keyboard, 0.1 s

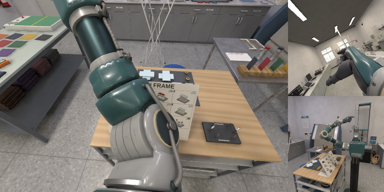R 161 -175 -2, 61 8 -79, -65 -52 -56, 72, tips 15 -12 123, 15 105 124, 6 44 75, -10 40 66, -21 39 60. Base. Head -86 50. Camera 640, 0 77 64, 100 0 0

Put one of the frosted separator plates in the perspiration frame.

> d14 f4 w19 k2 q3 j1
